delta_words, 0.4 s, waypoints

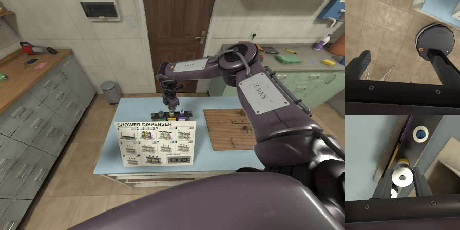R -5 566 491, 5 100 4, 59 0 -81, 35. L -541 295 38, 0 100 0, 95 0 30, 110. Base. Head -17 52. Camera 753, 0 79 61, 100 0 0

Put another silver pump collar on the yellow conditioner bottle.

R right 1 down 10 tipright 1 close 35 L right 1 tipaway 0 B500500500 E501500
